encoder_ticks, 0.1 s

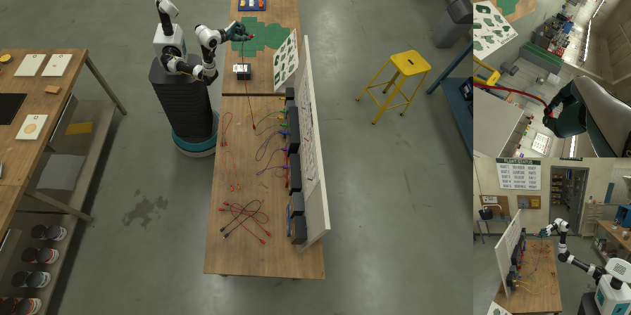R joints 98 32 85 69 -105 -83, 546 -333 702, 97 0 -26, 0 100 -1, 3, tips 16 35 124, 16 60 125, 7 45 62, -10 43 56, -22 42 51. Torso joints 324. Base. Camera 582 -1487 1562, -7 46 -88, 100 5 -5
3163,2407,3020,2833,858,1107,3,16,35,124,16,60,125,7,45,62,-10,43,56,-22,42,51,324,0,0,2048

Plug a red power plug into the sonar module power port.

3163,2407,3020,2833,858,1107,0,21,68,108,22,27,108,7,45,62,-11,43,56,-22,42,51,324,0,0,2048
